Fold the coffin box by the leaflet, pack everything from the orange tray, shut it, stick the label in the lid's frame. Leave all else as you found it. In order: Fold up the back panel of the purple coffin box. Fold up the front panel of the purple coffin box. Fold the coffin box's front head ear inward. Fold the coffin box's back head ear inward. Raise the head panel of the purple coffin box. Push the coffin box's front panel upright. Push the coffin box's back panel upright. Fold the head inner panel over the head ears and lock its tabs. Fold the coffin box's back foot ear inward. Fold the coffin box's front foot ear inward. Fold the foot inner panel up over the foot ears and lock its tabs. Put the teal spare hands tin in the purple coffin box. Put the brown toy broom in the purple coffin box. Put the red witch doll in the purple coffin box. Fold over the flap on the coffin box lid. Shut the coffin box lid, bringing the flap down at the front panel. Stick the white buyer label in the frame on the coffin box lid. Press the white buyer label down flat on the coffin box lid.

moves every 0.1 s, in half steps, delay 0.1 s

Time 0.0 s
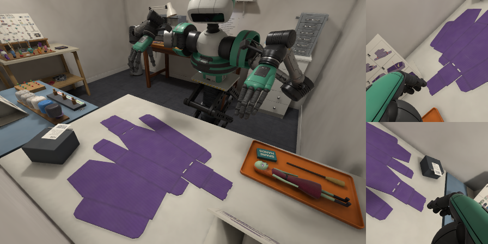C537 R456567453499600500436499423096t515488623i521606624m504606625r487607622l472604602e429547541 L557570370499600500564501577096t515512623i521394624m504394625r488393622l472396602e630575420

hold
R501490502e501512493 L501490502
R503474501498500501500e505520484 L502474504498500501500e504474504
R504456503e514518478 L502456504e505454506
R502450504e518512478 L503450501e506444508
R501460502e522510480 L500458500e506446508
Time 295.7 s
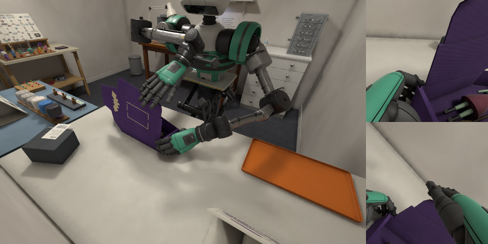C537 R488574381473596504445488418029t556604575i527641600m505653602r482645597l460622585e454530460 L489609369445559559573501568091t515514621i521407626m504408626r487411622l472409609e603588405

R526514535492506506500
R522518526484504512500i500502497
R513528518474502519500i500503497
R507532512470502523500i500503496
R504534509470500523500i500503496
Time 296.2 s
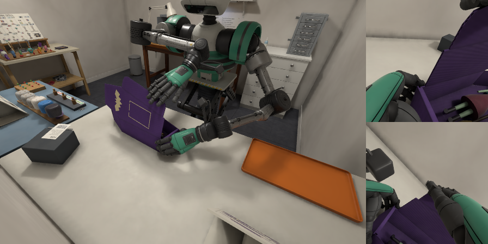C537 R492580386462592488445467423030t556604575i527643598m505653602r482645597l460623585e455532459 L489609369445559559573501568091t515514621i521407626m504408626r487411622l472409609e603588405

R499534506470500523500i500502496e507532492
R497534502468498524500i500502496e507546492
R493536500468498524500i500502496l500499501e507554492
R493538500470498523500i499501498e506554495
R492544503474500519500i499501497l500500501e508558497
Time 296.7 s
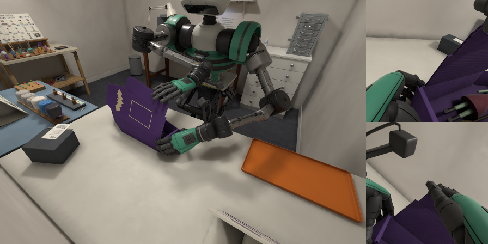C537 R492586386447577466454439435031t556604575i527645595m505653602r482645597l460622585e456542457 L489609369445559559573501568091t515514621i521407626m504408626r487411622l472409609e603588405

R490550507478500517500i499500498r500499502l500501500e507560502
R488558511486500511500i499500498r500499502e500562507
R486562511495500504500i499500498r500498503e492562513
R484564512506502495500i499500498m500498503r500496505e486560518
R491550512513502490500i500500497r500496505e488542517
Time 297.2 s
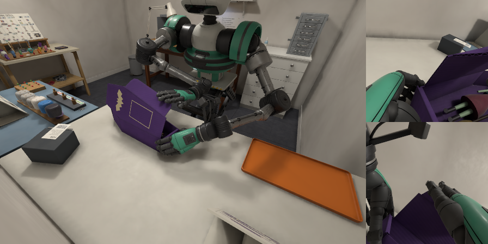C537 R490598388439565454463425445032t556604575i527647592m505654601r482647595l460623585e457556459 L489609369445559559573500568091t515513621i521407626m504408626r487410622l472409609e603588405

R502528516519504486500i500501496m500499501r501496505
R510510517524504482500i500500499r501496505
R513502518527504480500i500498503r501495506
R511500514529502479500
R506498511530502480500i500497505m500496505
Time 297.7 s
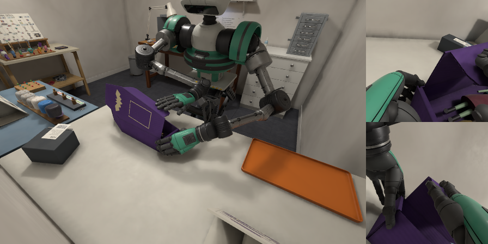C537 R493601392446577465454439436033t556604575i527647592m504656598r481646596l460623585e455559461 L489609369445559559573501568091t515513621i521407626m504408626r487411622l472409609e603588405

R499498506528502481500i500497504e488486504
R498500501519500486500m501495506r502496504
Rm502494507r501497503
R497506500506500495500m502493508
R498502501m503491511 Lt499488502i500519500m500509500l500504501
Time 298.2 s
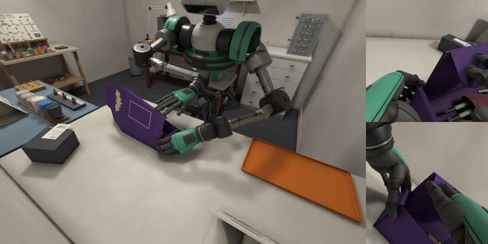C537 R494600394454585476448452429032t556604575i526643596m503658596r483643600l460623585e454557461 L489609369445559559573501568091t515513621i521407626m504408626r487411622l472409609e603588405

R510488513512500493500m503490512r500499500
R524470529516500488500m503490512r500500499
R538456551513496480500m502491509r500503497e491482502
R543450565508492477500m501494506e483454500
R536430558506492478500r499502498e480426500
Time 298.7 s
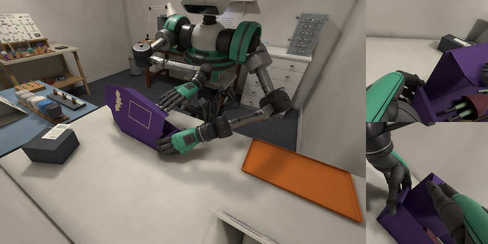C537 R500594401462590481446461425028t556604575i526643596m506649606r483644598l460623585e452553461 L489609369445559559573501568090t515513622i521407626m504408626r487410622l472413610e603588405

R523410540510494483500m499501499e487412500
R509394518512498486500m498505495e491394504
R496392501513500488500m498506494e488390514
R473408473509500488500e481392529
R447428449505498486500m500502498e472408543
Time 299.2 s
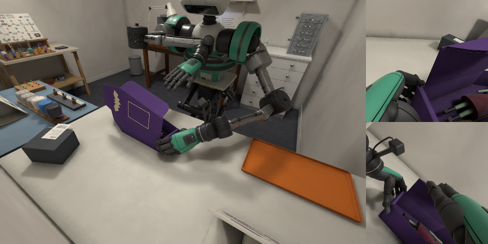C537 R504572408475596487445474421029t556604575i526643596m504652603r482645597l460623585e448528464 L489609369445559559573501568090t515512622i521407626m504408626r487410622l472413610e603588405

R430446433501498484500e463442547
R425452429498500484500
R425458429496500485500
R430462433496498485500
R454474455
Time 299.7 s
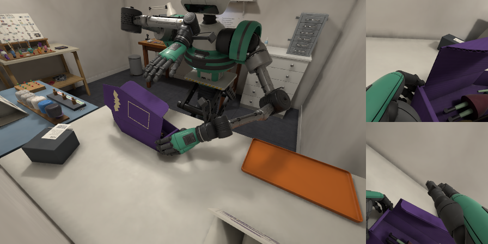C537 R487559391487598487443482420030t556604575i527643596m504653602r482645597l460623585e441522472 L489609369445559559573501568090t515512622i521407626m504408626r487410622l472413610e603587405

R478490481498500497500
hold
R500500500
hold
Rt503498500i500499502
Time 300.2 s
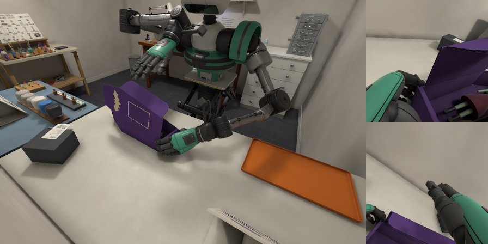C537 R483557387490599486443483420030t556604575i527643596m504653602r482645597l460623585e440522473 L489609369445559559573501568090t515512622i521407626m504408626r487410622l472413610e603587405

Rt518481511i498491510m500493506r501498503
Rt521453530i496478520m500481515r502490510l502497504
Rt500424544i495470523m500468519r504479518l505493508
Rt457409541i496472518m499467516r504469520l509486513
Rt445427522m500472509r503478513l509485513
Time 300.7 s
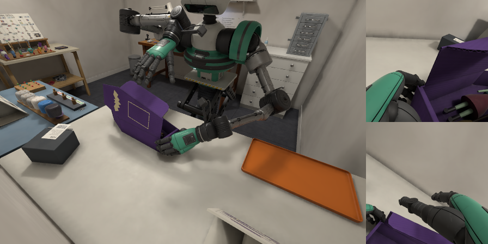C537 R483557387490598486443483420081t551518624i521611622m504618623r486619617l467613596e440522473 L489609369445559559573501568090t515512622i521407626m504408626r487410622l472413610e603587405

Rt457457505m500484504r502484507
Rt481480497i500497501m500492501r501492503l503495504
Rt492492498l501498502
Rt493497499l501499501
Rr500499500
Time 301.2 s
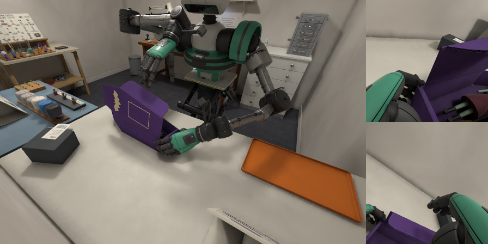C537 R483557387490598486443483420096t519488623i521606624m504606625r487608622l471605602e440522473 L489609369445559559573501568090t515512622i521407626m504408626r487410622l472413610e603587405

hold
hold
R500502493500500497500t499505501i500490501m500494500r500494500l500496502
R498506487502500496500t500511501i500485501m500488500r500489500l501492504
R497508482504500495500t500512501i500485501m500487500r500489500l501492504
R498508481504500495500t500513500i500488500m500488500r500489500
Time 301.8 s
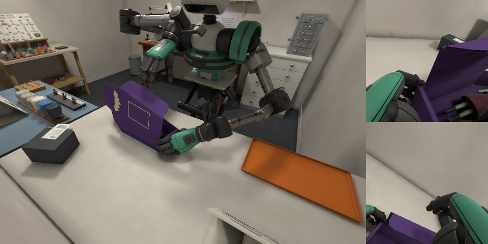C537 R482558385492599487442485420081t515498624i521592625m504596625r488597622l472598606e440523472 L489609369445559559573501568090t515512622i521407626m504408626r487410622l472413610e603587405

R498506481502500493500t500512500i500487500m500488500r500489500l500495502
R497506482t500512500i500489500m500488500r500489500l500493503
R497506482501500494500t500511500i500495500m500489500r500489500l500492502 L500500500
R497508482504500495500t500504500i500498500m500495500r500495500l500491502
R497508482504498495500t500503500i500499500m500496500r500495500
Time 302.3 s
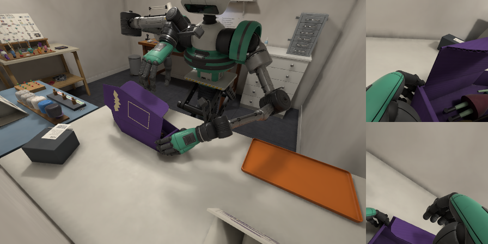C537 R482560381497599489442489420051t515513624i521579625m504580625r488582622l473588609e442525470 L489609369445559559573501568090t515512622i521407626m504408626r487410622l472413610e603587405

R497508482504498495500i500498500m500499500r500497500l500494500e507500492
R497506482501500494500t501514498i500492499m500496499l500495500
R497506482501500494500t499500500i500499500m500499500l500497500
R497504482501500494500t500499500i500502500
R497506482504500495500
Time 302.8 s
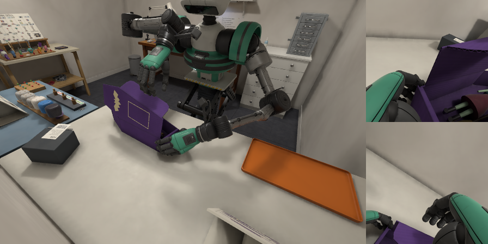C537 R481562377501600492442494419041t515519624i521574625m504577625r488579622l472580609e443526468 L489609369445559559573501568090t516512622i521407626m504408626r487410622l472413610e603588405

R498508481504500495500
R497508480504500495500
R497508482502500493500
R498506484
R497504490500500497500
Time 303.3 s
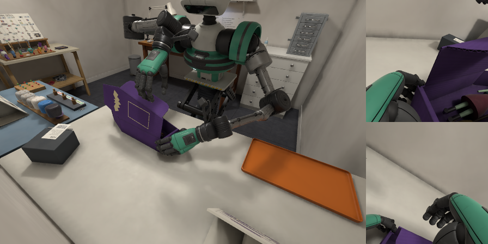C537 R481564372507600495442500419047t515516624i521578625m504577625r488579622l472581610e446528466 L489609369445559559573501568090t515512622i521407626m504408626r487410622l472413610e603588405

hold
hold
hold
R496516495
R494532495
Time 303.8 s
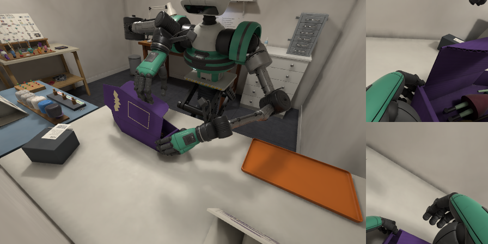C537 R480566371507600495442500419047t515516624i521578625m504577625r488579622l472581610e446529466 L489609369445559559573501568090t515512622i521407626m504408626r487410622l472413610e603588405

R497540502500502500500
R506534515500504500500
R513530525500506500500
R515526531500506500500e489504508
R514530529500506500500e490506507
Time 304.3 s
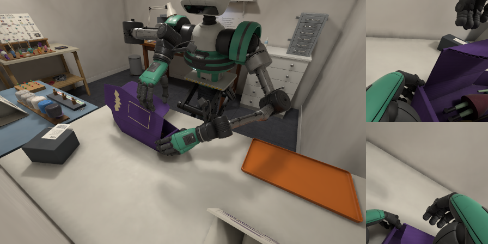C537 R482574375507600494439500421047t515516624i521578625m504577625r488579622l472581610e444532467 L489609369445559559573501568090t515512622i521407626m504408626r487410622l472413610e603588405

R510532527502506499500e490508507
R501534514503504498500t499500500e494512505
R494536505505502496500
R489540498508502494500
R488544501510504493500
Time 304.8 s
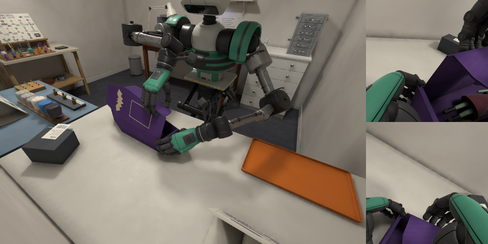C537 R482582378509600497437504423049t515514624i521578625m504578625r488579622l472581610e442536468 L489609369445559559573501568090t515512622i521407626m504408626r487410622l472413610e603588405

R491546504505508496500
R496544508497510502500r500499499
R500542513490512510500t500503500r500498499
R505540516485512516500t500505500i500498500r500499500l500496500
R508534517478512521500t501509500i500496500m500498500l500494500
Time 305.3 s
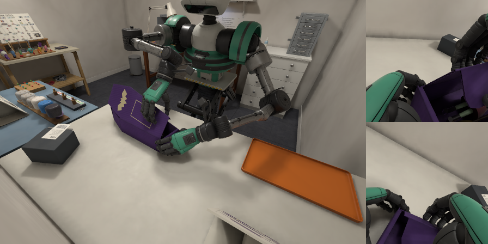C537 R481592380503600491430495429050t515513624i521577625m504579625r488580621l472578610e442540468 L489609369445559559573501568090t515512622i521407626m504408626r487410622l472413610e603588405

R508526517477510522500t501510499e507500492
R506518511485506516500t501509499m500496500r500499500
Rt501507499m499497500l500501500
hold
hold
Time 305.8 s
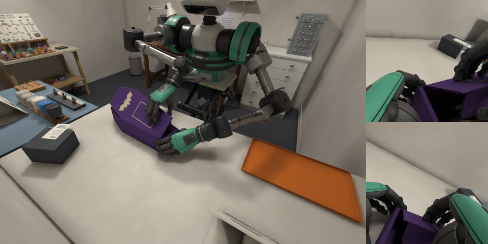C537 R482594381493598481429482432046t515517624i521575625m504580625r488580622l472576610e443540467 L489609369445559559573501568090t515512622i521407626m504408626r487410622l472413610e603588405

R500510503500504497500t501503500i500501500r500499500l500501500
R501518504502506499500t501502500
R502524506500506500500t501501500i500502500m500498500
R502524506498504501500t500502500l500501500
R508518514498502504500
R515510524496502508500t500509499i500498500m500496500
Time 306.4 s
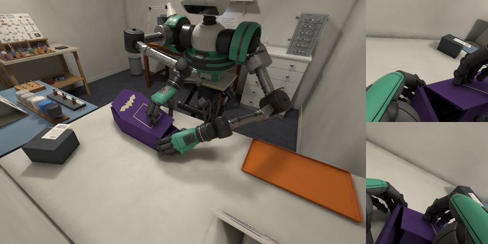C537 R483597382491597480427479435051t515513625i521577625m505581625r488580622l473577610e444541466 L489609369445559559573501568090t515512622i521407626m504408626r487410622l472413610e603588405

R521506529492502513500i500497500l500501500
R525508531488500517500r500499500
R527516530483500520500r500499500l500501500
R527526527480500523500t500495501i500502500m499496500r500498500l500502500e527508480
R523536520481500522500i500503500m499495500e533512478
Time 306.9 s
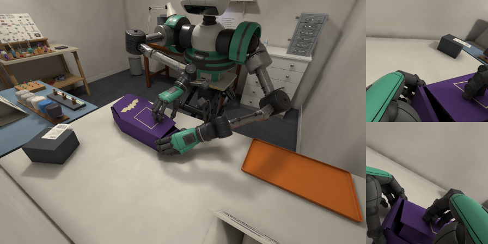C537 R487599388477592470431462438042t515522624i521575625m505582626r488580622l473579610e448543463 L489609369445559559573501568090t515512622i521407626m504408626r487410622l472413610e603588405

R514536512486500515500m499494499
R508526507t500498500i500501500m500491498
Rm500489498
R502510503502500499500i500498500m500486498r499496500
R500500500500500500500m500485498 L500500500500500500500
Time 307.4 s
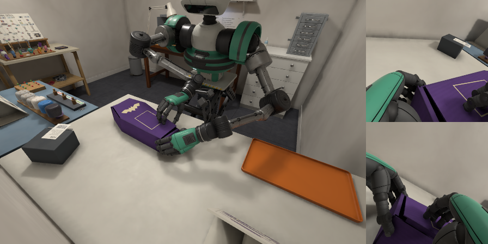C537 R489603390468586461435450442052t515516625i521580625m504586626r488581622l473580610e451544461 L489609369445559559573501568090t515513622i521407626m504408626r487410622l472413610e603588405

Ri500497500m500484497r499495500
Rm500484497
Rm500485497r500499500
Rm500486497r501500500
R504508502m500486497r501501500
R505518504502500496500m500486497
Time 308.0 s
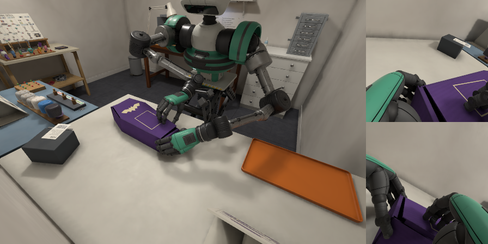C537 R489603389467586461436449443048t515516625i521577625m504580625r487577622l473580610e451544461 L489609369445559559573501568090t515513622i521407626m504408626r487410622l472413610e603588405

R508526507504500495500m500485497r500501500
hold
R505522504m500482496
hold
Rm500480496
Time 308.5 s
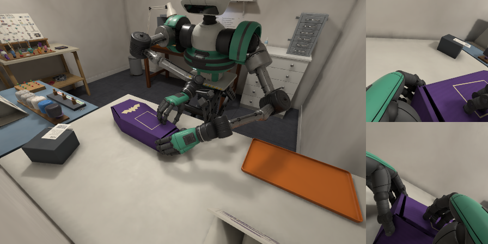C537 R489604390466585460436448443050t515516625i521578626m504583625r488579622l473580610e452545461 L489609369445559559573501568091t515513622i521406626m504408626r487410622l472413610e603588405

Rm500479496 Lt499489502i499519500
Rm501478496 Lt500495501i499509501m500504500r500501500
Rm501477495 Lt500499500i500499500m500499500r500499500
Rm501477495 Lt500500499l500499500
Rm500485496 L499500498t500501499i500499500m500499500r500498500l500498500
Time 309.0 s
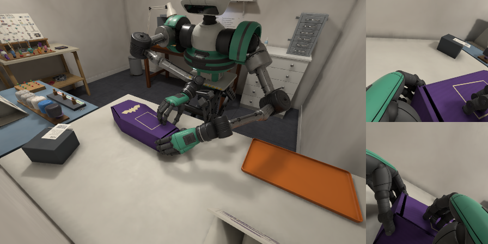C537 R490606390467586461436450442042t515516625i521577625m504568623r488578622l473580610e452546461 L489609369445559559574501568094t515515621i521405626m504406626r487409622l472413610e603588405

Rm500494499 Lt500502499i500499500m500498500r500498500l500498499
Rm500497500 Lt500503498i500497500m500497500r500496500l500497499
Rm500501501 Lt500508495i500487496m500486498r500488500l500489496
Rm500503502 Lt501515491i500480492m500483495r500482496l499477488
Rm500505502 Lt499512493i500482492m500480492r500479493l499475485
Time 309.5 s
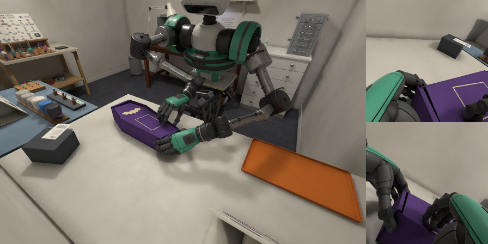C537 R490606390468587462435451442041t515516625i521577625m504565622r488578622l473580610e451546461 L489609369445559559573501568096t515522617i521396624m504397625r487400622l473406607e603588405

Rm500507503 Lt499506496r500485493
Rm499509503 Lt499499500r500491495
R499502498m499510503 Lt500497502i500499499
Rm499509502 Lt500497502
Rm500507502 Lt500497503
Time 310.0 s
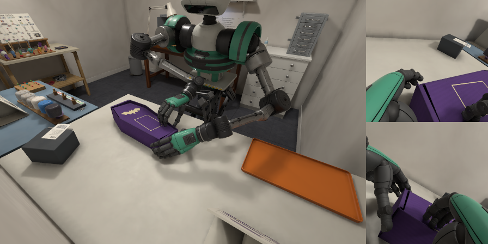C537 R490606390468587462435451442046t515516625i521577625m503576625r488578622l473580610e451546461 L489609369445559559573501568096t515528614i521382617m504381618r487381614l472384594e603588405

R500504500m500505501 Lt500497502
R500510500m501501500
R500512500
hold
Rm500497500
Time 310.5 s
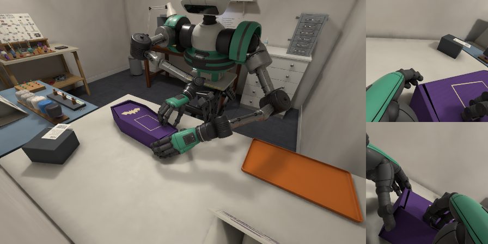C537 R490607390468587461435450443049t515516624i521577625m504582625r488578622l473580610e452547461 L489609369445559559573501568096t515525616i521382616m504381618r487381614l472384594e603588405

Rm500496500
hold
Ri500501500m500495501
Rm500494501
hold
Rm501493500
L499502498
Rm501492500 L498502497
hold
Rm500492499
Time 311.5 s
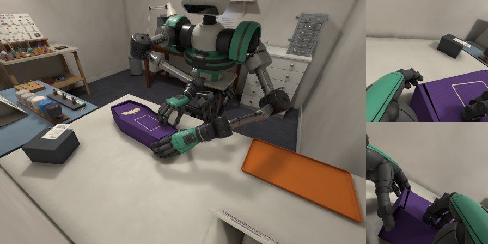C537 R490607390467586461435450443048t515516624i521578625m504580626r488578622l473580610e452547461 L489609369445559559573501568096t515525616i521382616m504381618r487381614l472384594e603588405

Rm500491499
hold
R500506500503498498500 L506496495
R498490501m500491499 L525478484502496499500
R490470503506494495500m500490499e478472514 L546456471502492499500
R470450507510484493500e447450537 L548436467
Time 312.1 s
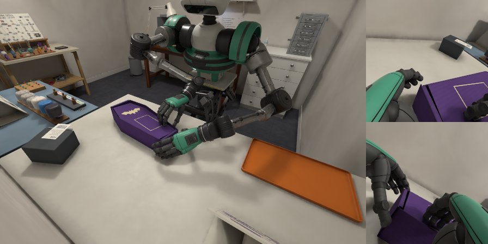C537 R489605390469587463436452441044t515516624i521578625m504572625r488578622l473580610e450545461 L493605366443559558571500570096t515525616i521382616m504381618r487381614l472384594e606586405

R452438513514472492500m500504500 L540426473499498498500
R442438519518468491500m500507501 L531422482492504496500
R438436517518466491500 L526424485485506494500
R439438515518466491500e433448595 L521436494480510493500
R442440516518466494500 L518450501476512491500
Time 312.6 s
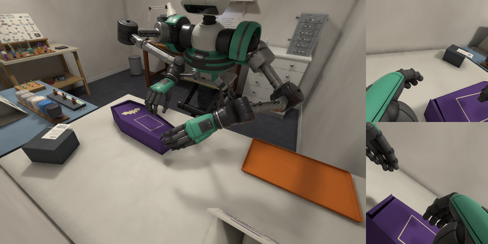C537 R476590394484594470452466420047t515516625i521578625m504577626r488578622l473580610e431531481 L501587361447566554573503568096t515525616i521382616m504381618r487381614l472384593e611577401

R446444515518468494500 L513462508473514490500
R446450515518468494500 L512466509473514490500
R448458514519468496500 L508470511473514490500
R450462513519466496500 L508470511472514489500
R451466511518466497500e489480548 L508472511472514489500
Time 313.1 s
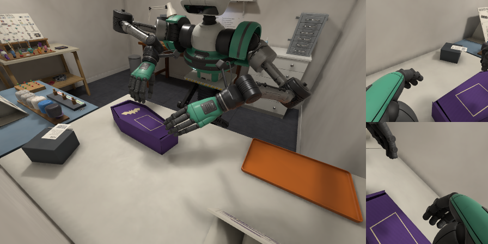C537 R463578398495598483476482405047t515516625i521578625m504577626r488578622l473580610e423524500 L505580363459581542581511557096t515525616i521382616m504381618r487381614l472384594e613571398

R452468509518466497500 L508472511473514490500
R453470510519466498500 L508472511473514490500
R454470509519466498500 L508470511473514490500
R454470512519468498500 L510472513473514490500
R454472512519468498500 L510472513473512490500
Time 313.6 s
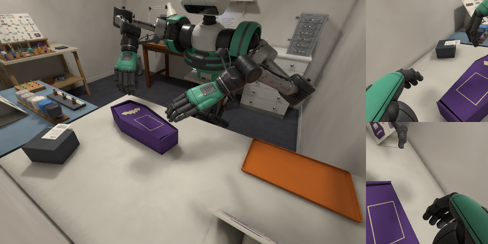C537 R452571401499600498504498400047t515516625i521578625m504577626r488578622l473580610e422522507 L507573365471592525588516544096t515525616i521382616m504381618r487381614l472384594e613567396

R456472511519466498500 L510472513473512490500
R460474510517468500500 L508474511476512491500
R475484506510478500500 L505484506484508495500
L501494502493504498500
hold
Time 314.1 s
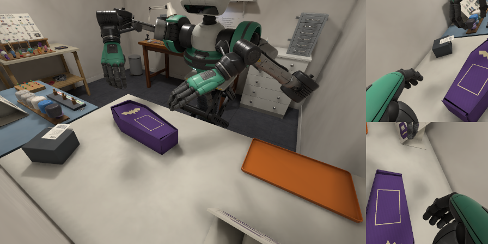C537 R444566404499600509525509403047t515516625i521578625m504577626r488578622l473580610e422523505 L509568367478597510593517534096t515525616i521382616m504381618r487381614l472384593e613564395

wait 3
L501500502
L501498502
L501498502
hold
hold
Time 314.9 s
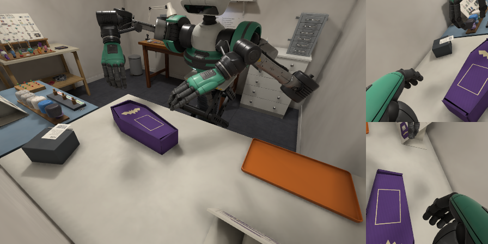C537 R444566404499600509524509403047t515515625i521579625m504576625r488578622l473580610e422523505 L509568367478597511593517534096t515525616i521382616m504381618r487381614l472384594e613564395

hold
Rt500499500i500501500m500499499
Rt500493501i499509501m500487493r500493498l500498500
Rt500483501i497519501m501474478r501473484l503481496
Rt500476499i495523499m502469459r502464465l506462480
Rt500479498i495518497m502481461r502472452l506463462
Rm501493473r501488461l502479457
hold
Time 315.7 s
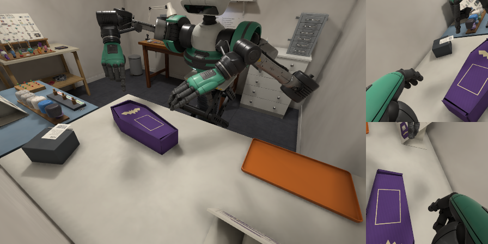C537 R444566404499600509524509403071t515489623i515605624m506544578r490540570l478538568e422523505 L509568367478597511593517534096t515525616i521382616m504381618r487381614l472384593e613564395

Rm500499495r500500494l501500490
Rr500500498l501500498
Rl501500498 Lt500499500m500502500
Lt500497502i498504503m500522502r500511504l500502502
Lt502493505i496508506m501556490r500546502l502525512
